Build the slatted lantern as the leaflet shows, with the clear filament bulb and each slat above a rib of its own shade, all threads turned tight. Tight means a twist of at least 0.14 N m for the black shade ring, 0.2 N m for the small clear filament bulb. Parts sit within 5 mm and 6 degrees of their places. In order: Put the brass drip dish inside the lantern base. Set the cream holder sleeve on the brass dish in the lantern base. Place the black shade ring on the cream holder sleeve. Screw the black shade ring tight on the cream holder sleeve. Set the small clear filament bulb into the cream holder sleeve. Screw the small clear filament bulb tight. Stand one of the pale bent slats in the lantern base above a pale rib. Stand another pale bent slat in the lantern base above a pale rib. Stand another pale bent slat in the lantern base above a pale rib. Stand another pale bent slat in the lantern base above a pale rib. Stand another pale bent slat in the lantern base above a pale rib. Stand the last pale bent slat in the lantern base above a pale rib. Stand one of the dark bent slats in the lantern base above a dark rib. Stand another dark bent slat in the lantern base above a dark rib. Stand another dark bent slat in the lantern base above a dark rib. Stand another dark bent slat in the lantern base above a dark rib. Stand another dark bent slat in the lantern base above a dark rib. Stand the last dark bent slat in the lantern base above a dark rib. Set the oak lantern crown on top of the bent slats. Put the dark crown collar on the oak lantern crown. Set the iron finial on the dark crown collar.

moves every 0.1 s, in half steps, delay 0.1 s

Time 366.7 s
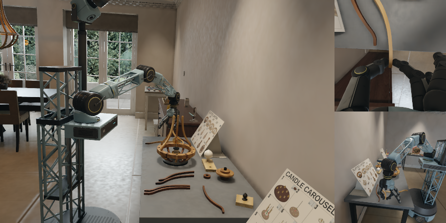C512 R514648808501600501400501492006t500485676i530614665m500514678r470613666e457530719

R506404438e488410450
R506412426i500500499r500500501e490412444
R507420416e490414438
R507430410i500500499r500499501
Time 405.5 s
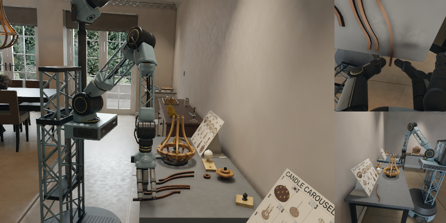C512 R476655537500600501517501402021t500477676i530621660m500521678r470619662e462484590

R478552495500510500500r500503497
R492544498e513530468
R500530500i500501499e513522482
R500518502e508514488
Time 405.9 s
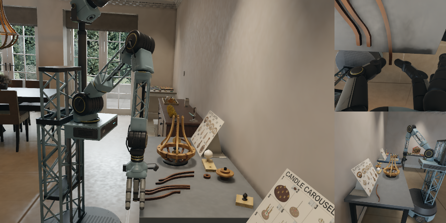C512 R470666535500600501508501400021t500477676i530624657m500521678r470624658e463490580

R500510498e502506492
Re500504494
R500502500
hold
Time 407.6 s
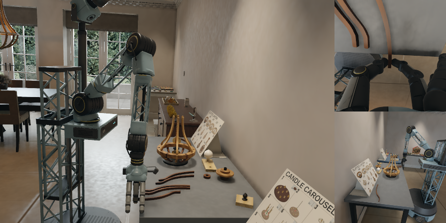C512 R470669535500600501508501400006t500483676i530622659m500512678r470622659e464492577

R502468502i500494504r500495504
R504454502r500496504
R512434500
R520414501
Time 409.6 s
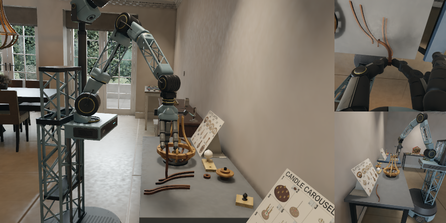C512 R501599563500600500515500401005t500483676i530613666m500512679r470613667e438461630

R487448614502490502500
R490450618500490502500
R492452620502490502500
R492454622502488502500
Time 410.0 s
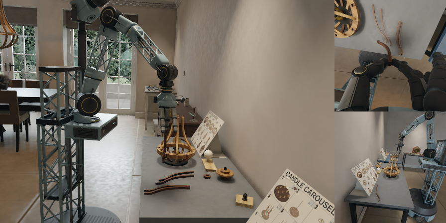C512 R498588587500600500521500402005t500483676i530613666m500512679r470613667e416453634

R494456624502488502500
R496458626502488500500
R498460628502490500500
R502462628502490502500
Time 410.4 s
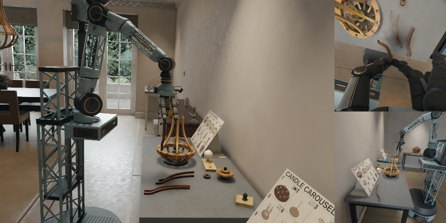C512 R497579612500600500529500404005t500483676i530613666m500512679r470613667e399450629

R504466630502488502500
R508472630502488502500
R510476630502488500500
R516482632502488500500
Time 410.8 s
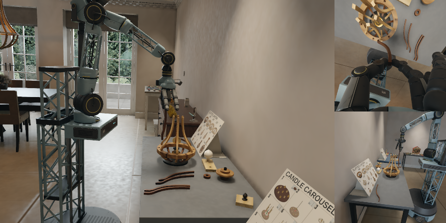C512 R497572639500600499537500407005t500483676i530613666m500512679r470613667e396450629

R522490631504490500500
R528504629504490502500
R536518617502490502500e550516576
R543540595502490500500
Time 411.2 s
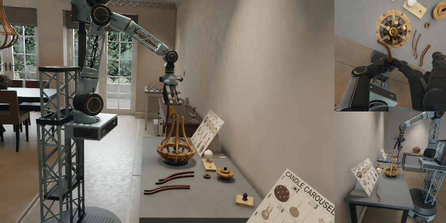C512 R502569667499600500544500410005t500483676i530613666m500512679r470613667e402451638

R544556565502492500500
R539560523502494500500
R530552497
R516534488
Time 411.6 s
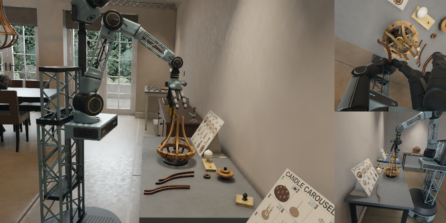C512 R509578681498600500549501413005t500483676i530613666m500512679r470613667e413456654

R508518490
R504508492
R502504496
hold
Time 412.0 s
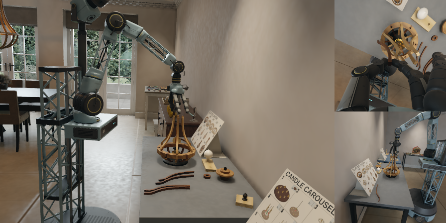C512 R512584680499600501550501413005t500483676i530613666m500512679r470613667e416457656

hold
R502502496498500500500
R504504492496498502500t500507497m500491497
R506508486494498506500t500511495i500497501m500484493r500503498
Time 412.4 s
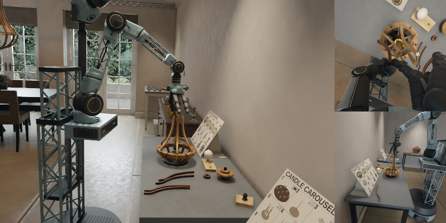C512 R512585679499600500550501413005t500483676i530613666m500512679r470613667e417457656

R507512482494500508500t500514494i500494504m500480491r500500499
R507514480494500506500i500492505r500498501
R506514484494500504500i500492505r500496502
R504508490i500492505r500499501
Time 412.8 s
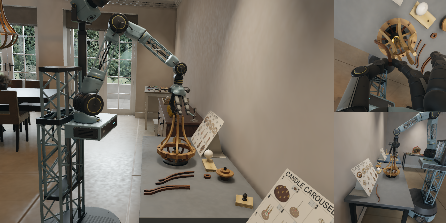C512 R514587676494600496550500414003t500485676i530608670m500511678r470610669e420459658

R504506494i500493504m500480491
R502504496
R500504498
hold
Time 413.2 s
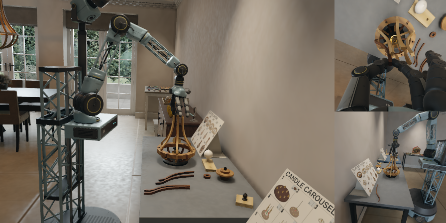C512 R514589674493600495550499414003t500485676i530599675m500511678r470608671e422460660

hold
hold
hold
R500500500498500498500i500498500r500499500
hold
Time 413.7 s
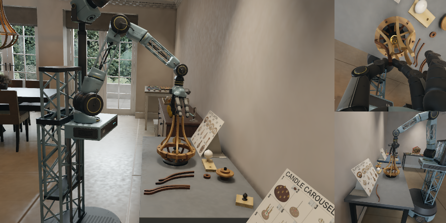C512 R514589674493600495550499414003t500485676i530598675m500511678r470608670e422460660

R498500500498498498500i500498501
R498500500498498498500
R500500500498500498500
R500500500
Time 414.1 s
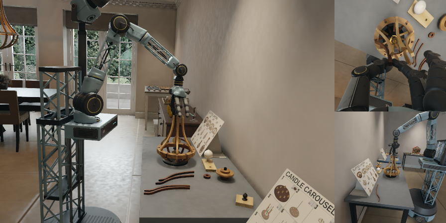C512 R514589674495600493551497414003t500485676i530596676m500511678r470602674e421460660

hold
hold
R500502500
R500504500
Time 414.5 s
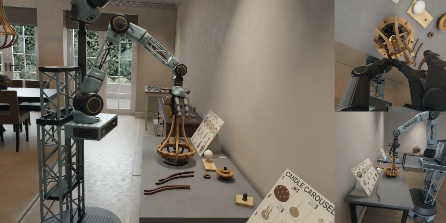C512 R514589674495600492551496414003t500485676i530596676m500511678r470601674e421460660

R500508500
R498510500
R500510500
R500508498
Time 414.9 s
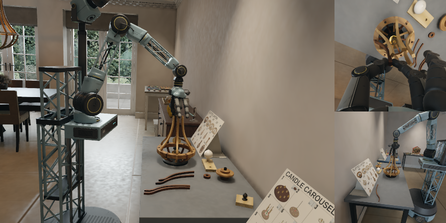C512 R514591674495600492551496414003t500485676i530596676m500511678r470601674e422460661

R500504498
hold
hold
R500506500
R500512500
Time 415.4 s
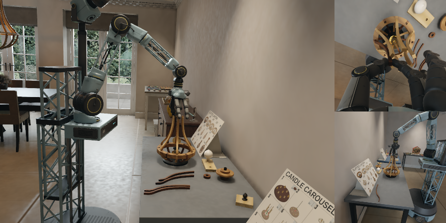C512 R514592674495600492551496414003t500485676i530596676m500511678r470601674e422460661

R500516500
R500514500
R500508500
hold
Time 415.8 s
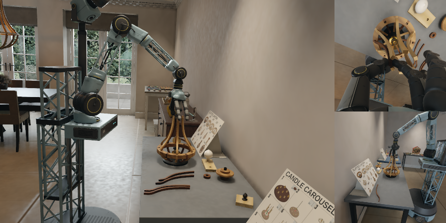C512 R514595674495600492551496414003t500485676i530596676m500511678r470601674e424461662

hold
R500500500t500509496i500499500m500485493r500505497
R500502500t500503499i500499500m500495498r500502499
Rt500499500i500501500m500501500r500501500
Ri500501500
Rt500499500r500499500
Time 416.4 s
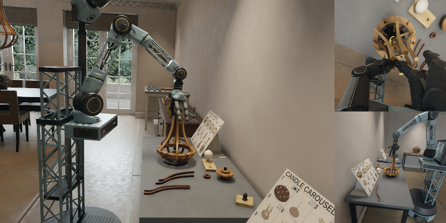C512 R514595674495600492551496414005t500484676i530595676m500513679r470602674e424461662

Rt500499500m500500499r500499501
Rt500496500i500505497m500503499r500503499
Rt500492500i500513493m500508499r500510494
Ri500520488r500511493
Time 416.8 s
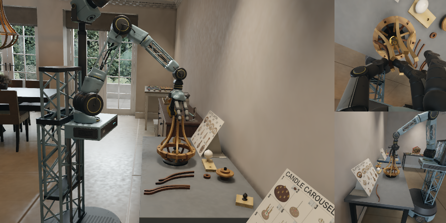C512 R514595674495600492551496414010t500482676i530598675m500515678r470603673e424461662

Rt500499500i500519487m500502500r500515489
R500490498r500510493
R500478500t500503500i500509492
R500464502i500507495r500506495
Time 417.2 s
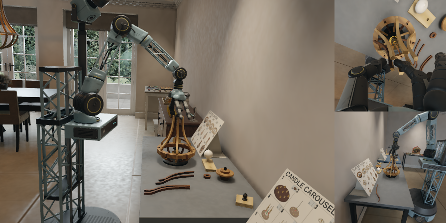C512 R514594674495600492551496414017t500478676i530618662m500519678r470617664e424461662

R500458504500498500500r500507494
R504458512500484500500
R507466526500466500500i500501499r500503497
R513474544500448500500
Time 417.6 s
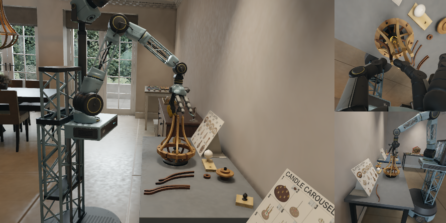C512 R515586676496600492557496418016t500480676i530624657m500518678r470624658e420459659

R516480560502436500500r500501499
R520488567502430500500r500503497e511508518
R520496569502426500500r500504496
R520504569502426500500
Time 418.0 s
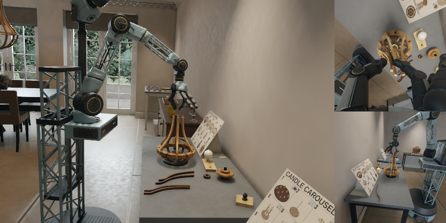C512 R519582689500600492588496453016t500480676i530624657m500518678r470622659e421460660

R520510565502426500500
R520516563502426500500r500503497
R518520565502426500500
R518522563502426500500r500503497
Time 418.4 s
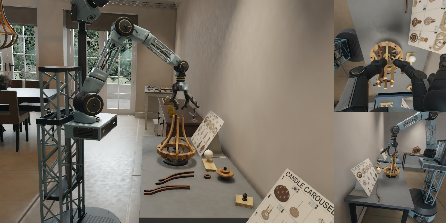C512 R522584701503600494600497499016t500480676i530624657m500518678r470622660e426462664

R518524559502426502500
R518528559502426502500
R518532557504426502500
R516532558504428500500r500503497e534522515
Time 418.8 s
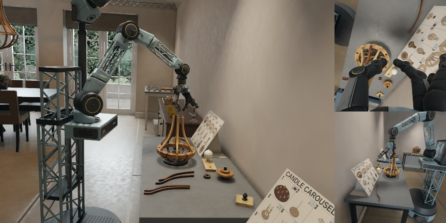C512 R527590716504600497582498557016t500480676i530624657m500518678r470621660e434467667

R516534556502428500500
R516536556502426500500
R518540553500426500500r500503497
R518540551500426500500
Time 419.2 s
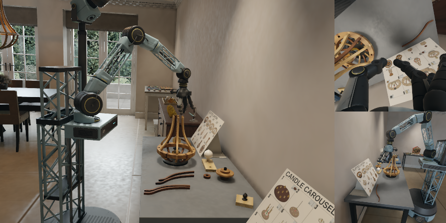C512 R530598728504600500541498591016t500480676i530624657m500518678r470620661e442472670

R516542554500426502500r500503497
R516544552502426502500r500503497
R516546552502426500500r500506494
R516548552500426500500
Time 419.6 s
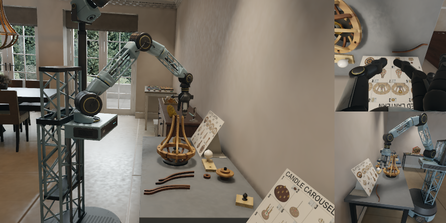C512 R534607739502600502487498599016t500480676i530624657m500518678r470618663e453480673

R514550552500426500500r500507494
R516554550500426500500e547552521
R514554550500426500500r500503497
R514558552500426500500r500503497
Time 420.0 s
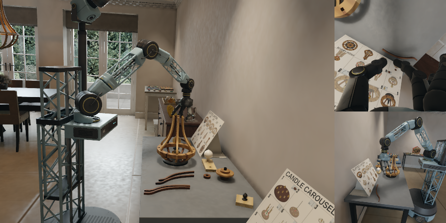C512 R537617750500600502438499578016t500480676i530624657m500518678r470623659e464491677

R516560550500428500500r500503497
R515562548500428498500
R514564552502426498500
R514570552502426498500r500504496
